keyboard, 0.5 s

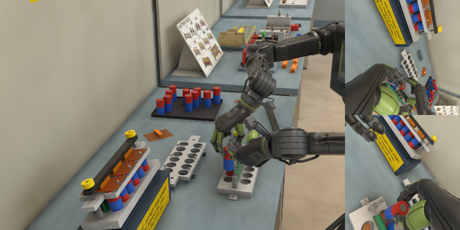R 143 695 1293, -1 100 1, -98 0 -22, 24, tips 15 29 124, 24 66 125, 7 68 125, -10 43 56, -22 42 51. L 161 580 1156, -6 -1 100, 62 -78 3, 46, tips 15 -16 124, 24 -77 125, 6 -77 125, -10 -40 66, -21 -39 60. Base. Camera 822, -2 40 91, 100 4 0

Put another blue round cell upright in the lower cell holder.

R> f11 x15
